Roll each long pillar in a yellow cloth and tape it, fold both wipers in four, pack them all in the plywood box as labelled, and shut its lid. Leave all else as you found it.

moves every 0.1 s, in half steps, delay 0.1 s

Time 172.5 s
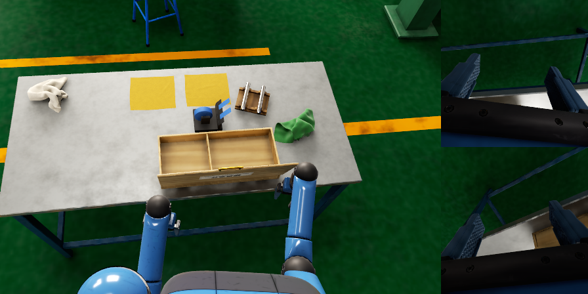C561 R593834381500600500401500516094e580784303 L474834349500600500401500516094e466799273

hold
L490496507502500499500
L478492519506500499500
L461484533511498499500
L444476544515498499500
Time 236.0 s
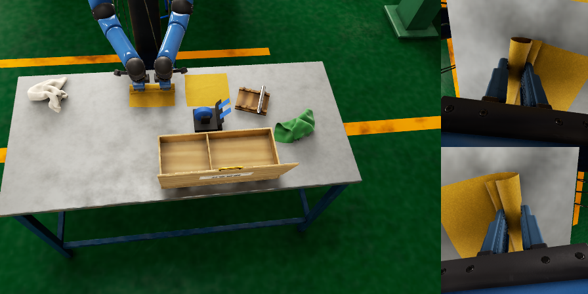C561 R435856524497595533490467594022e398793573 L464856527497595532510532406022e481791585

R501496497517500502500 L501494497517500502500
R501496497515500503500 L501496497517500502500
R499496498515500503500 L499496498517500502500
R499496498516500500500 L499496498517500502500
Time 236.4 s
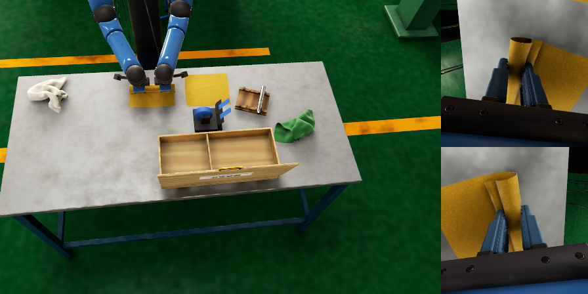C561 R435856523495589544491455589022e401789566 L464856526495590544509545411022e480787576

R501498497516500500500 L501496497516500500500
R501498497515500503500 L501496497516500500500
R499496498515500503500 L501496497517500502500
R499498498517500502500 L501498497517500502500
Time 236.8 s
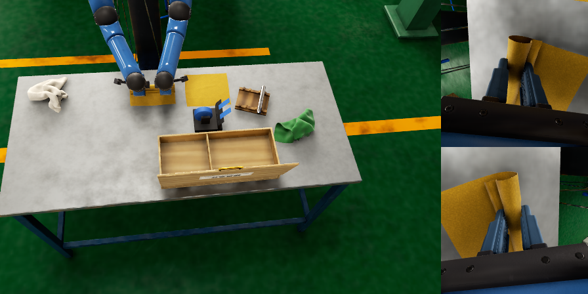C561 R435855523494583555491444583022e404784558 L464855525494583555508556417021e479780566

R499498498517500502500 L501498497514500501500
R499498498513500502500 L499496498512500501500
R500498500507500501500 L500496500510500501500
R500498500504500500500
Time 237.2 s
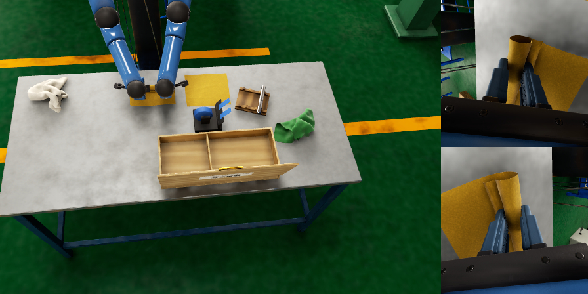C561 R435855522494576564492435576022e407779550 L464855525493577564508564424021e478772556

hold
hold
L501498502502500499500
hold
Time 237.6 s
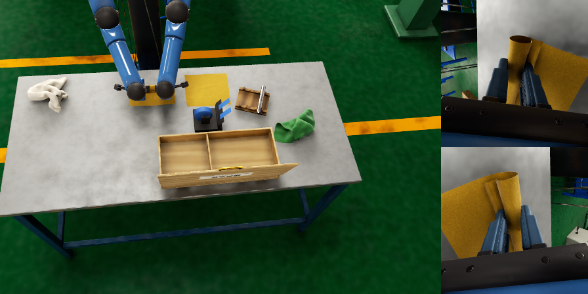C561 R435855522494575565492434575022e407778549 L464855525493576565507565424021e478770555

R500498500
hold
R500498500498500501510
hold
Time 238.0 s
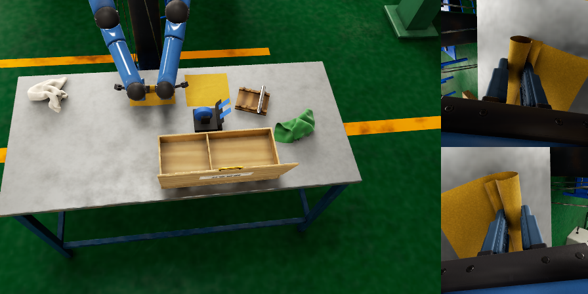C561 R436855522494575565492434575021e407778549 L464855525493576565507565425021e478770555

hold
hold
hold
R500500500494500501500
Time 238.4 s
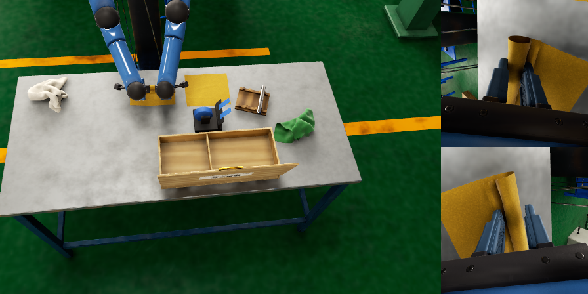C561 R436855522493576565492435575031e407778550 L464855525494576565508565425021e478770555

R500500500486500499500
R499500503478500498500
R499500503473500496500
R499500503471500497500
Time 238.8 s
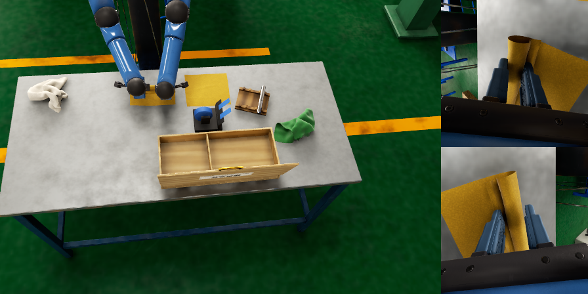C561 R436855522494583555492445583031e403786560 L464855525494575565508566425021e478770555

R500500500471500497500
R500502500471500497500
R500502500470500498500
R500500500469500497500
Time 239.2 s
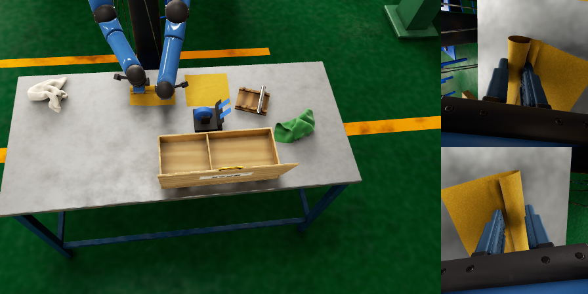C561 R436855522496594535491465593031e398792572 L464855525494576565508565425021e478770555

R500500500470500496500
R500500500471500497500
R500500500471500497500
R500500500470500498500
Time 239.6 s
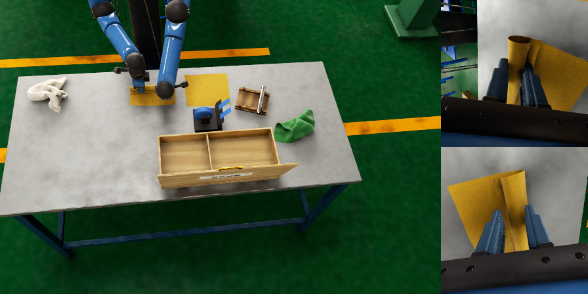C561 R436855521498599512490487599031e393796583 L464855525494576565508565425021e478770555

R499500498470500498500
R499500498470498496500
R500500500471500497500
R500500500476500497500
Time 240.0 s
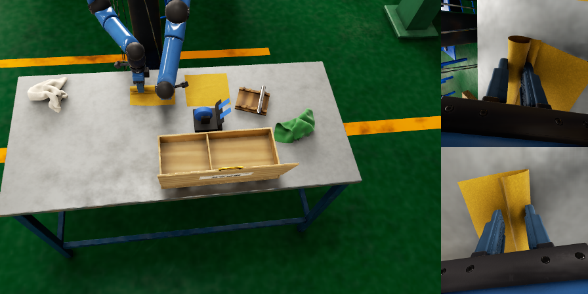C561 R436855521501599490490510599032e388798593 L464855525493576565508565425021e478770555

R500502500483500498500
R500502500491500500500
hold
hold
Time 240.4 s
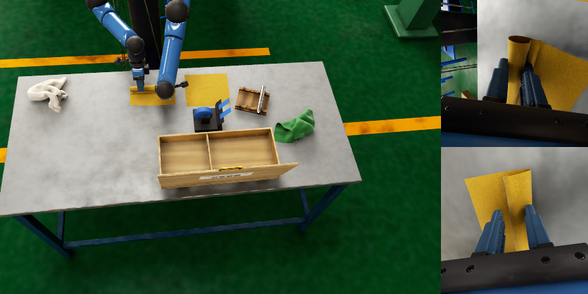C561 R436855521502598479490521597032e386798597 L464855525494576565508565425021e478770555

R500504500500500500469
hold
hold
hold
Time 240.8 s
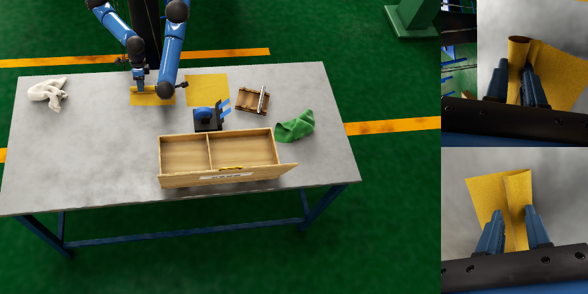C561 R436855521502598479490521597032e385799597 L464855525494576565508565425021e478770555

hold
R499504498
hold
L499496503
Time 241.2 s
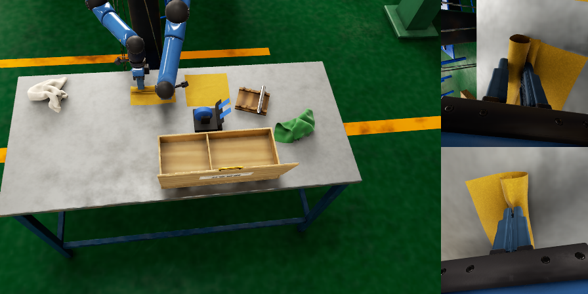C561 R436855521502598479490521597002e385799597 L464855525493576565509565425021e478770555

hold
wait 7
R500500500
hold
hold
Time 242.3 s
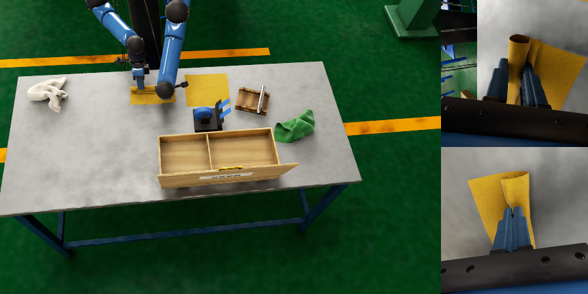C561 R436855521502598479490521597002e385799597 L464855525493576565509565425021e478770555

hold
R500500500
hold
R500500500
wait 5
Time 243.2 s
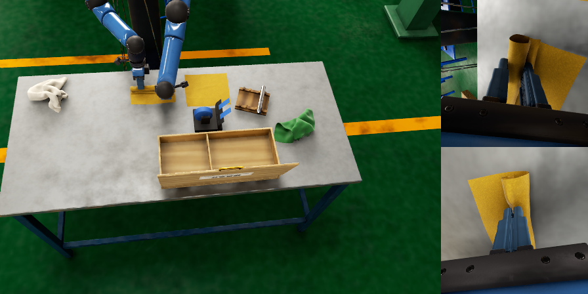C561 R436855521502598479490521597002e386799597 L464855525493576565508565425021e478770555

R500500500500500500534
hold
hold
hold
hold
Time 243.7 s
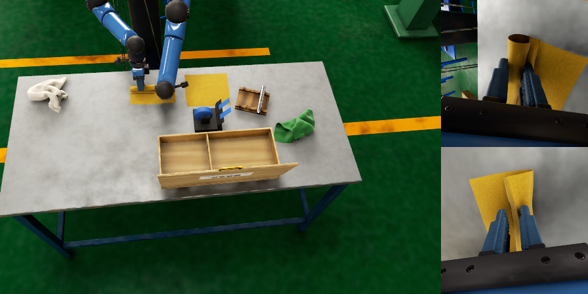C561 R436854521502598479490521597034e386798596 L464855525493576565508565425021e478770555

hold
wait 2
R499502503
R498506505500500500505 L499500503
R499510510 L500504504
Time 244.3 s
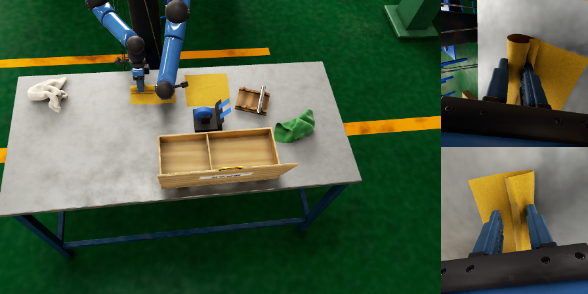C561 R435855522502598479490521597036e385799597 L464855525493576565508565425021e478770555

R499510510499500498506 L500504504
R499508507 L499504503
R500508504 L499506503
R501512502 L500506504
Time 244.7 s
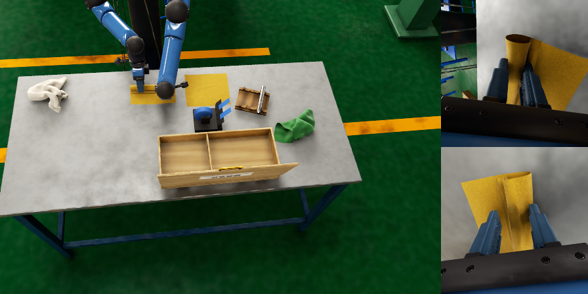C561 R435858523502598479490521597042e384799598 L464857526493575565507566425021e478769554

R500514500 L500504504
R500510500 L499504503
R500506500 L499502503
hold
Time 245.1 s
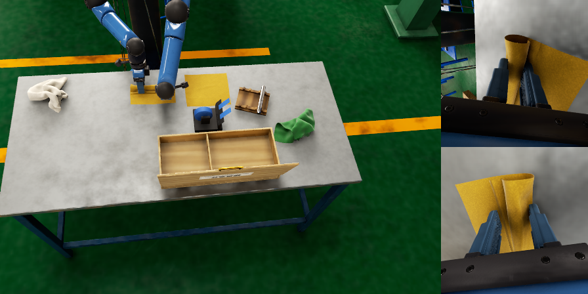C561 R435860523502598479490521597042e384799598 L464858526493575565507566425021e478769554

R500502500
hold
L500500500
hold
hold
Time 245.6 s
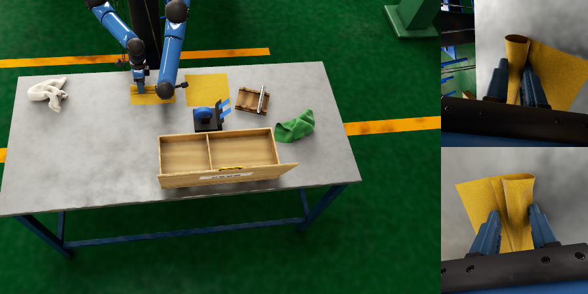C561 R435860523502598479490521597042e384799598 L464858527493575565507566425021e478769554

R500502500500500500460
R500502500500500500460
R500502500500500500460
hold
R500500500500500500472
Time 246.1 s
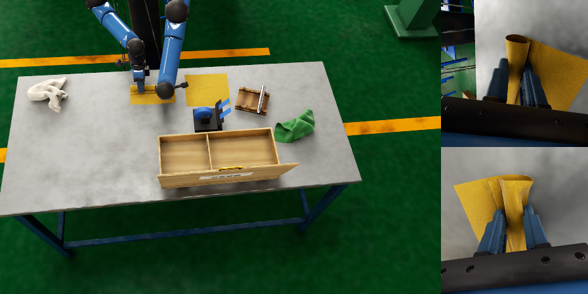C561 R435860523502598479490521597022e384799598 L464858526493576565508565425021e478769554

hold
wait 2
L499498503500502500510
L499498503500502500511
L499498503496502500500
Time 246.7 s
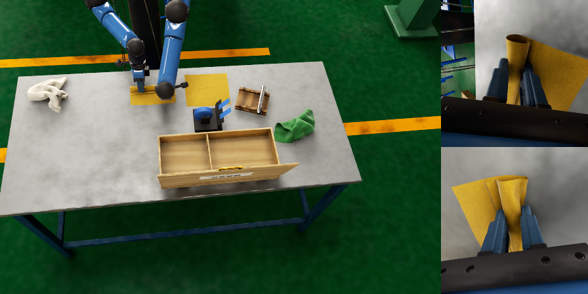C561 R435860523502598479490521597022e384799598 L464858526493576565508565425021e478770555

L500500504488502499500
L501504506486500499500
L500506504484500500500
L499506503478500498500
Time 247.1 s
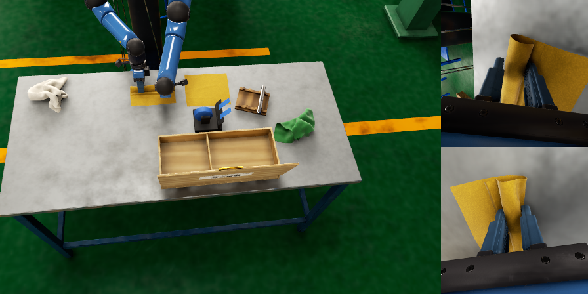C561 R435860523502598479490521597022e385799598 L464857527494581558508558419031e479781567

L500506500471500497500
L500506500469500497500
L501506502469500497500
R500498500 L501504502467500498500
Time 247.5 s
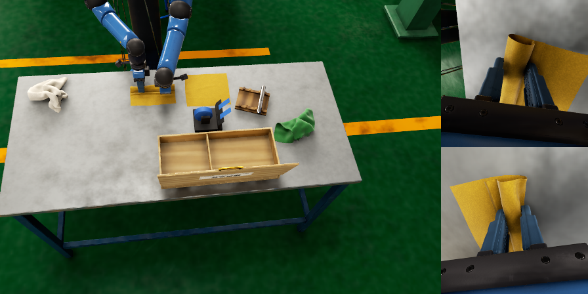C561 R435860523502598479490521597022e385799598 L464858527496592540509540409032e481790582

L500504500467500498500
L498504501467500498500
L500504500469500497500
L500502500469500497500
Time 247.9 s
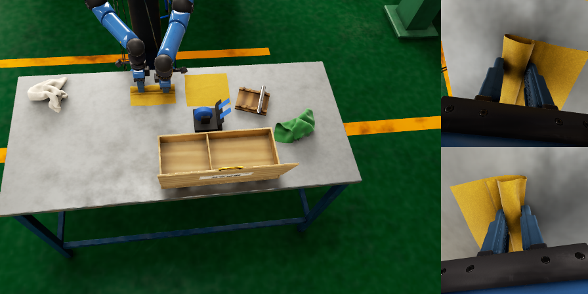C561 R435860523502598479490521597022e385799598 L464859527498599516510516402032e482795597

L500502500467500498500
L500502500467500498500
L500500500469500497500
L500500500474500498500
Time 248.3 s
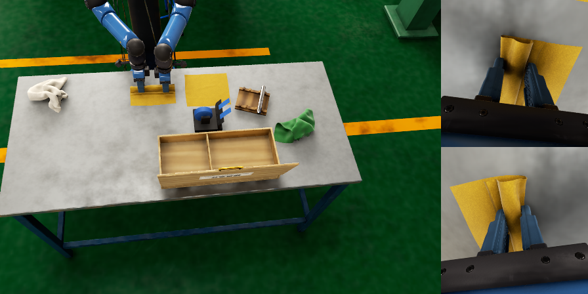C561 R435860523502598479490521597022e385799598 L464860526500600491510491401032e485798610

L500500500481500499500
L500500500490500499500
hold
hold
